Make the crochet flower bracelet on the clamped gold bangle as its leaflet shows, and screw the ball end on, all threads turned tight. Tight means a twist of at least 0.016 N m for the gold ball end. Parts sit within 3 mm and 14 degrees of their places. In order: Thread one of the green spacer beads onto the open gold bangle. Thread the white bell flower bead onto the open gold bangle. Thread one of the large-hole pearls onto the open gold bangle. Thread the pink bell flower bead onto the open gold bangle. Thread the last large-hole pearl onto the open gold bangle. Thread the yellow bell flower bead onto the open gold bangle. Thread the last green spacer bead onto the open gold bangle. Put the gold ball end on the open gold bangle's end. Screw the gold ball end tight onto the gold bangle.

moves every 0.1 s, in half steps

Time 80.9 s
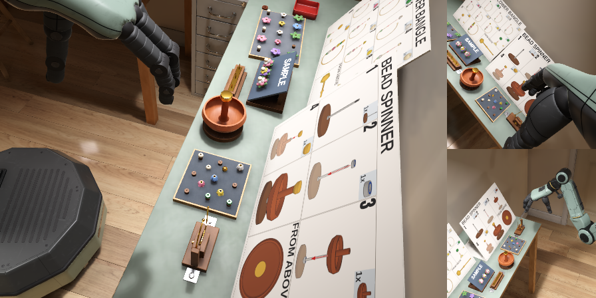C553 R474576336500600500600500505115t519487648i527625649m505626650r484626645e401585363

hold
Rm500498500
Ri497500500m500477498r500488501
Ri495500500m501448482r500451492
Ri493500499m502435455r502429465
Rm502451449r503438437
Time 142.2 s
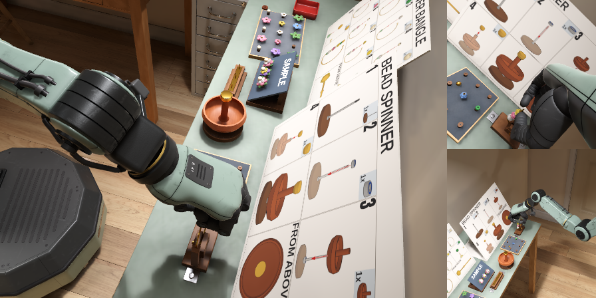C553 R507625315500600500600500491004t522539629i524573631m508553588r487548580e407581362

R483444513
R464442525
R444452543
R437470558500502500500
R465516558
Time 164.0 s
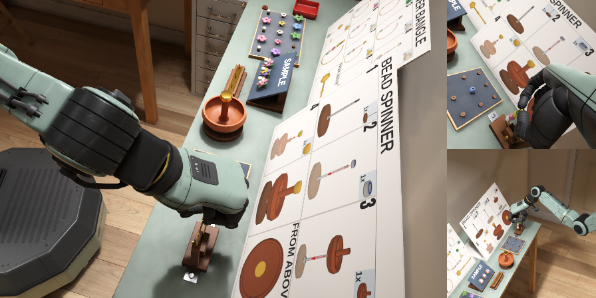C553 R508624315500600500599500516000t520545628i527567631m508554584r487550575e410577357

Rt505505498
Rt502499500i498501500
Rt501496500i499504500
Rt500495500i499505500
Rt497496500i503503500
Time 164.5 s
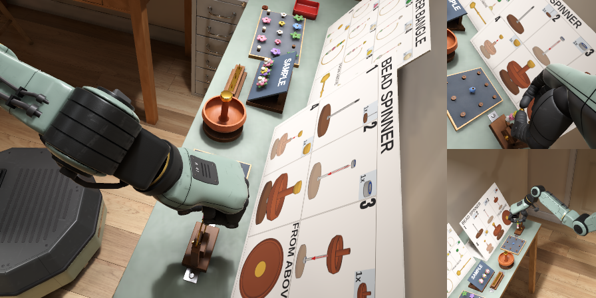C553 R508624315500600500599500516002t523541628i524570631m508554584r487550575e410577357

Rt492500500i507500500
Rt489504500i510496500
Rt490506500i508495500
Rt496506499i504494499
Rt502506499i499494498
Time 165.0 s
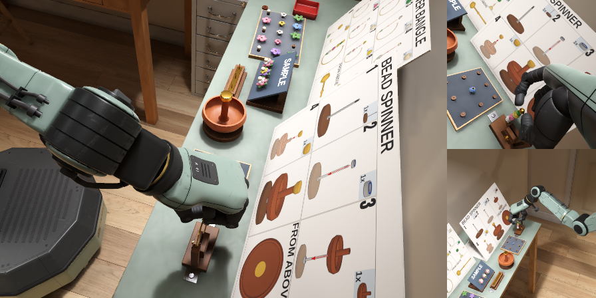C553 R508624315500600500599500516000t511545628i535567631m508554584r487550575e410577357

Rt506507498i496493497
Rt506505499i495495498
hold
Rt506503499
Rt506503498i497497498
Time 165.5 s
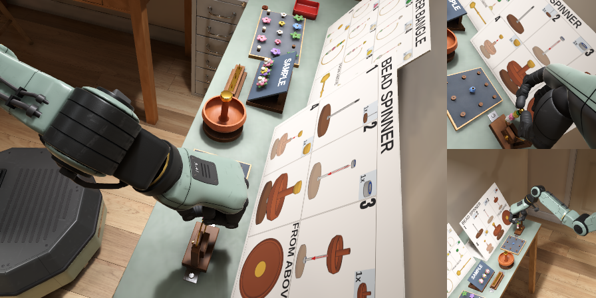C553 R508624315500600500599500516000t514547628i531564630m508554584r487550575e410577357

Rt507503498
Rt507503497i496497497
Rt507504497
Rt506504497i496496497
Rt505505497i498496497
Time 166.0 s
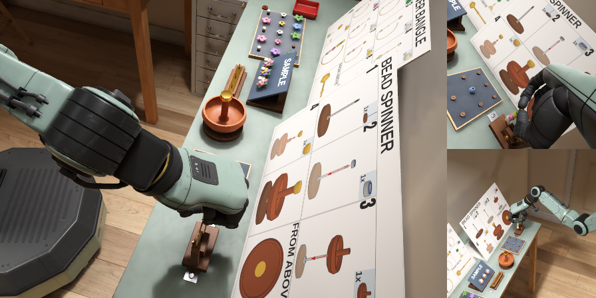C553 R508624315500600500599500516000t521545628i526567631m508554584r487550575e410577356

Rt502499500i498501499
Rt502497500i500503500
Rt501495500i500505500
Rt498496500i501504500
Rt493498500i505501500
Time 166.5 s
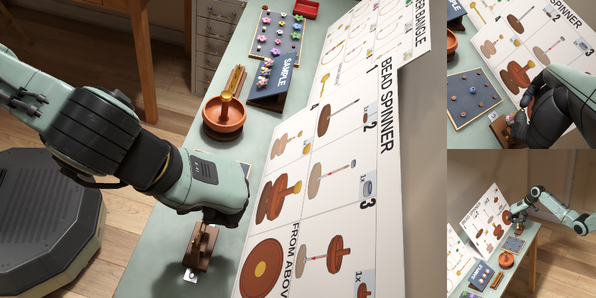C553 R508624315500600500599500516003t523540628i525571630m508554584r487550575e410577357

Rt490502500i509497500
Rt490505500i510495500
Rt494506500i506495500
Rt499507500i500494499
Rt504507499i496493498
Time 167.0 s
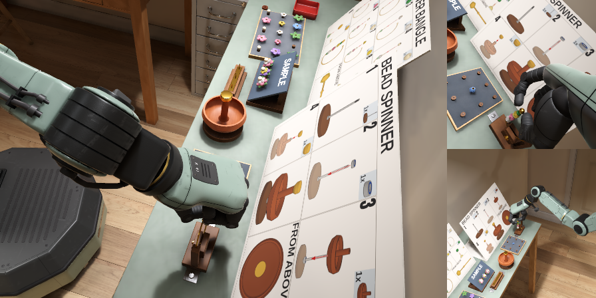C553 R508624315500600500599500516000t512546628i535566630m508554584r487550575e410577357

Rt506507498i495493497
Rt506504498i497496498
Ri497497498
Rt506503498i497498498
Rt506503498i496498498
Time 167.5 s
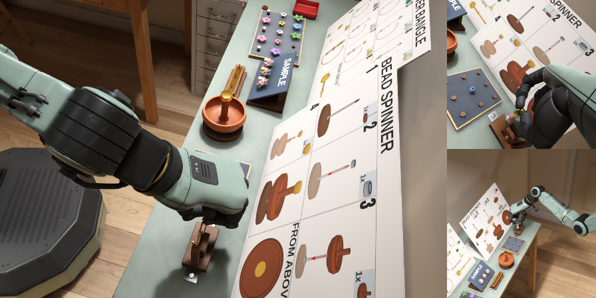C553 R508624315500600500599500516000t515547628i531564630m508554584r487550575e410577357

Rt507503498
Rt507503497i496497497
Rt507504497i497496497
hold
Rt505505497
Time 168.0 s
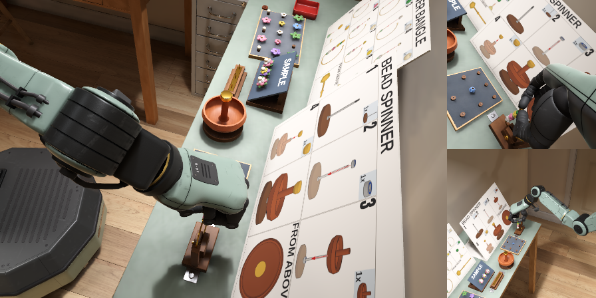C553 R508624315500600500599500516000t521544628i525567631m508554584r487550575e410577356

Rt502498500i499502500
Rt501495500i499505500
hold
Rt496497500i503503499
R500500500t491501500i508499500
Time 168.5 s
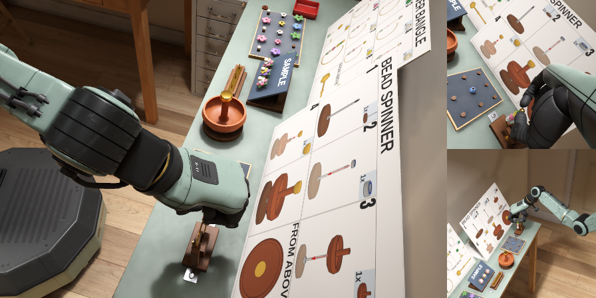C553 R508624315500600500599500516004t522540628i525572631m508554584r487550575e410577357

Rt488505500i510496500
Rt491506500i507494500
Rt497506499i502494499
Rt503506499i498493498
Rt506507499i496493498
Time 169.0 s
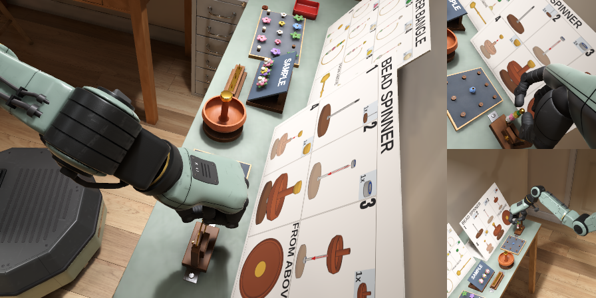C553 R508624315500600500599500516000t512547628i534564630m508554584r487550575e410577357

Rt506505499i496495498
Rt505503499
Rt506503498i497498498
Ri497498498
Rt507503498i496498498
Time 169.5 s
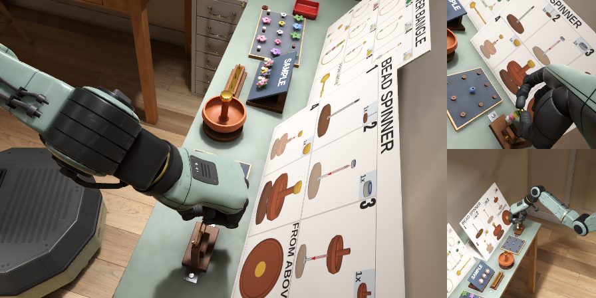C553 R508624315500600500599500516000t515547629i531564631m508554584r487550575e410577357

Rt507503497i496497497
Rt507503497i496497497
Rt507504497
hold
Rt502499500i499501500
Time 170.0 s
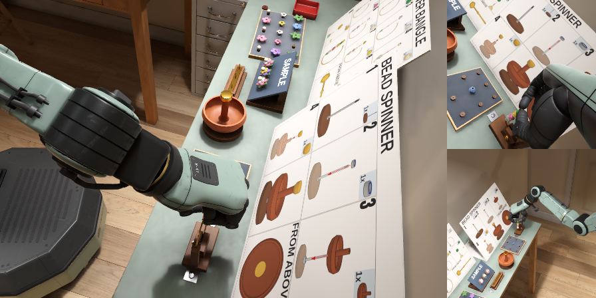C553 R508624315500600500599500516000t522544628i525567631m508554584r487550575e410577356

Rt501496500i499504500
Rt500495500i499505500
Rt498496500i502504499
Rt493499500i506500500
Rt490503500i510497500
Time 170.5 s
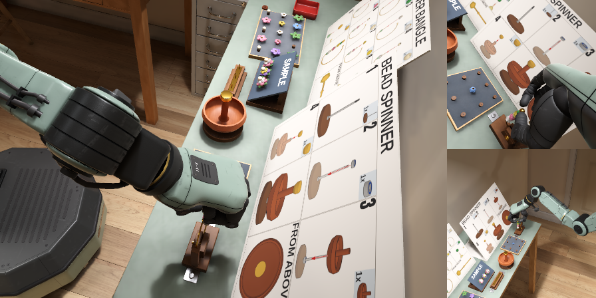C553 R508624315500600500599500516004t521540628i527572630m508554584r487550575e410577357

Rt490506500i509495500
Rt495506500i505495500
Rt500507499i499494499
Rt505507499i496493498
Rt505507498i495493497
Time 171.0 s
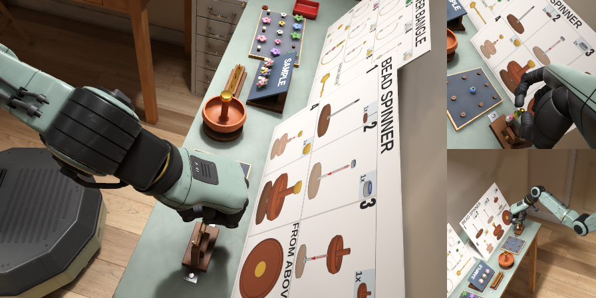C553 R508624315500600500599500516000t513548628i533564630m508554584r487550575e410577357

Rt505504499i497496499
Rt505503498i497497498
Rt506502498i497497498
Rt507503498i497498498
Rt507503497i496497497
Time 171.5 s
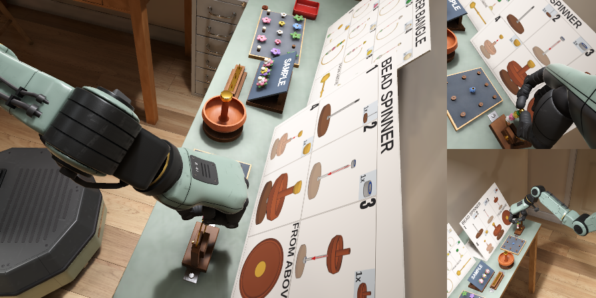C553 R508624315500600500599500516000t516546628i530565631m508554584r487550575e410577357

Rt507504497i496497497
Rt507504497
hold
hold
Rt502498500i499503500
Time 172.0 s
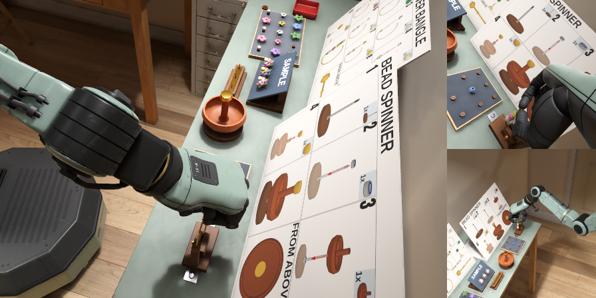C553 R508624315500600500599500516000t522544628i525567631m508554584r487550575e410577356

Rt501495500i499505500
Rt499495500i500505500
Rt495497500i504502500
Rt490502500i508498500
Rt489505500i510495500
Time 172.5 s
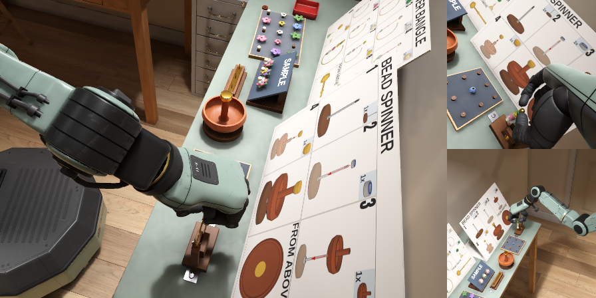C553 R508624315500600500599500516003t518540628i529571631m508554584r487550575e410577357

Rt492506500i506495500
Rt499506500i502494499
Rt504507499i497493498
Rt506507498i495493497
Rt506504499
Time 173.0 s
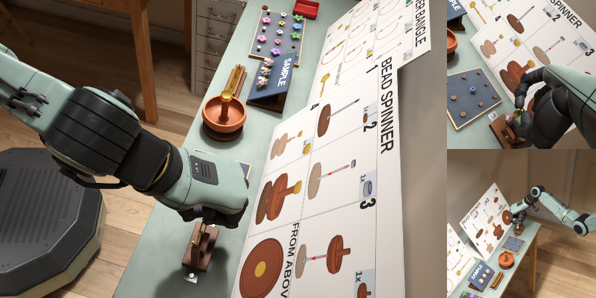C553 R508624315500600500599500516000t513548628i533563630m508554584r487550575e410577357

Ri497497498
Rt506503498i498497498
Rt506503498i497498498
Rt506503497i496498497
Rt507503497i496497497
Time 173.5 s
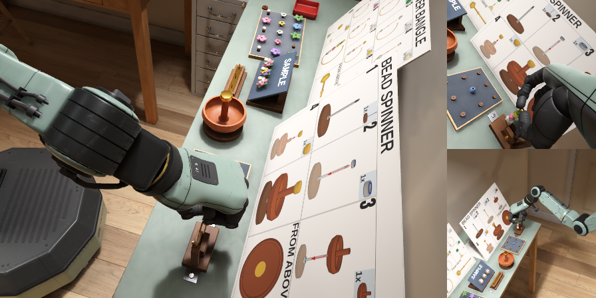C553 R508624315500600500599500516000t517546629i529566631m508554584r487550575e410577357

Rt507504497i497496497
Ri498496497
Rt505505497
Rt502499500i499501499
Rt501495500i499504500
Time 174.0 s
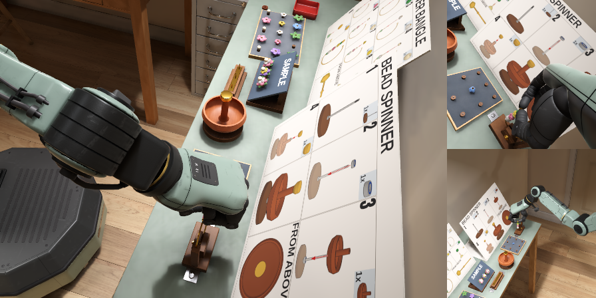C553 R508624315500600500599500516000t523544628i525567631m508554584r487550575e410577356

Ri499505500
Rt497496500i503503500
Rt492500500i507500500
Rt489504500i510496500
Rt490506500i508495500
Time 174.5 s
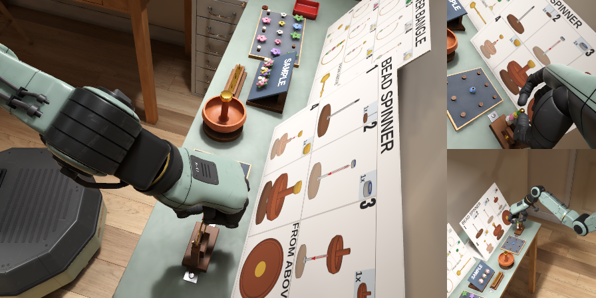C553 R508624315500600500599500516002t516541628i531571631m508554584r487550575e410577357

Rt495506499i503494499
Rt501507499i498494498
Rt506507499i496493498
Rt507505499i496495498
hold
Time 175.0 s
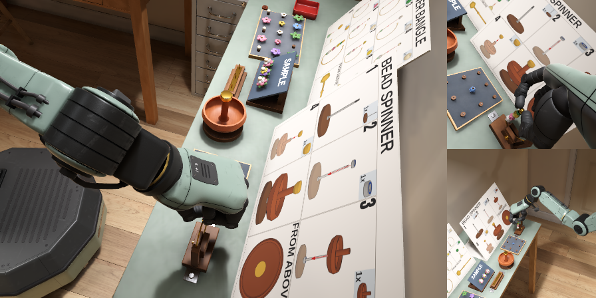C553 R508624315500600500599500516000t513548628i533563630m508554584r487550575e410577357

Ri497497498
Rt506503498i497497498
Rt506503498i496497498
Rt507503497i496497497
Rt507504497i496497497
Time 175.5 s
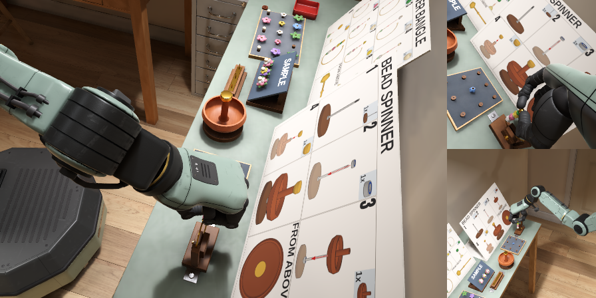C553 R508624315500600500599500516000t517546629i528566631m508554584r487550575e410577357

Rt507504497i497496497
hold
Rt503499500i499500499
Rt501497500i499503499
Rt501495500i500505499
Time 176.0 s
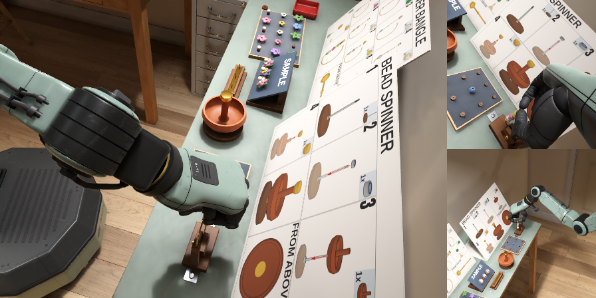C553 R508624315500600500599500516000t523543628i524568630m508554584r487550575e410577357

Rt498496500i501504500
Rt494498500i505502500
Rt490503500i509498500
Rt489505500i509495500
Rt494506500i506494500
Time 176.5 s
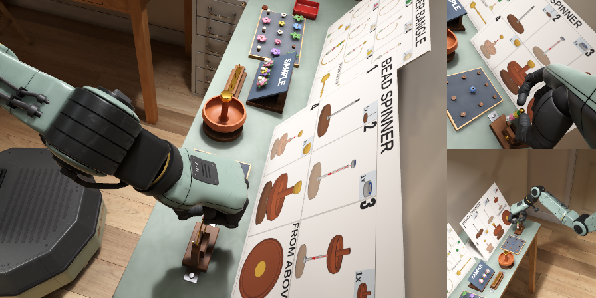C553 R508624315500600500599500516000t514542628i533570630m508554584r487550575e410577357

Rt499506499i500494499
Rt504507498i496493498
Rt506507498i495493498
Rt506504499i497496499
hold
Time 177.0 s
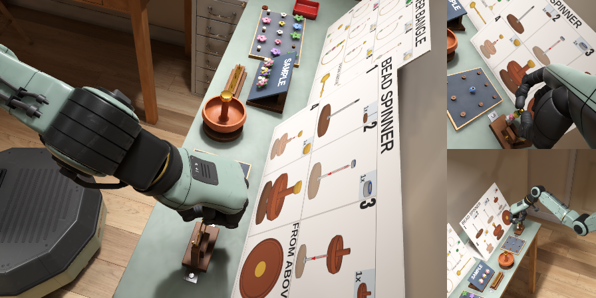C553 R508624315500600500599500516000t514548628i532563630m508554584r487550575e410577357

Rt506503498i497497497
Rt507503497i497498497
Rt507503497i496498497
Rt507503497i496497497
Rt506504498
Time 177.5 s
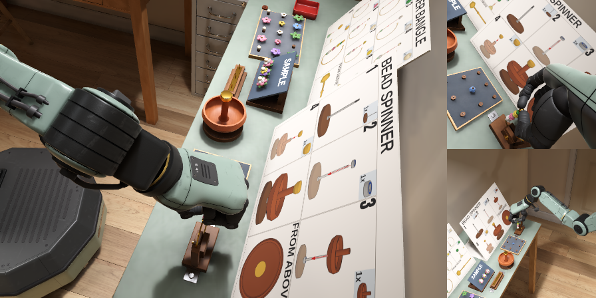C553 R508624315500600500599500516000t519545628i528567631m508554584r487550575e410577357

Rt506505497i498496497
Rt505505498
Rt502498500i499502500
Rt501495500i499505500
Rt500495500i500505500
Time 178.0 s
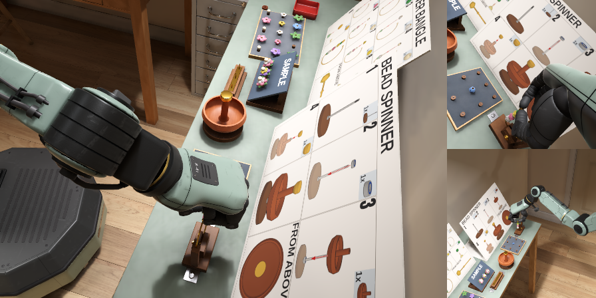C553 R508624315500600500599500516000t523543628i524569631m508554584r487550575e410577356

Rt496497500i503503500
Rt492501500i508499500
Rt489504500i510495500
Rt491506500i507494500
Rt497506500i503494499
